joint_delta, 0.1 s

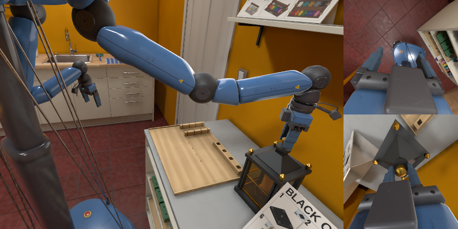R joints 59 57 51 0 -107 -168, 408 -762 302, 0 0 -100, 94 33 0, 37. L joints 6 -27 138 0 -99 0, 302 239 157, 21 2 -98, 10 -99 0, 94. Torso joints 831. Base. Camera -267 -736 671, 72 50 -48, 59 -80 6

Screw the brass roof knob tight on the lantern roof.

R500500500500500501466 B500500500
